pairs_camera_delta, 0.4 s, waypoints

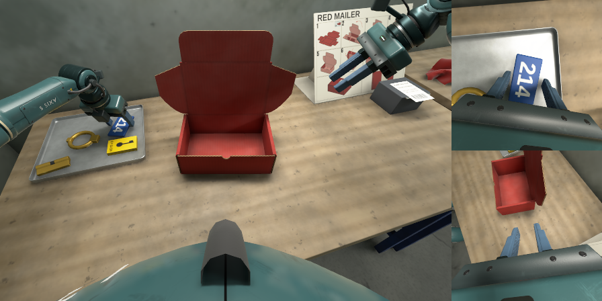R 266 -164 503, -61 46 64, 0 -81 59, 30. L -351 -94 706, 2 37 93, 100 4 -4, 65. Base. Head 0 48. Camera 1266, 0 -67 -74

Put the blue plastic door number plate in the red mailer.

R: position x=+0 y=+0 z=+0 | L: position x=+0 y=+3 z=+3 grip=-4 | base forward=+0 left=+0 turn_left=+0.0 | head pan=+0.1 tilt=-0.1
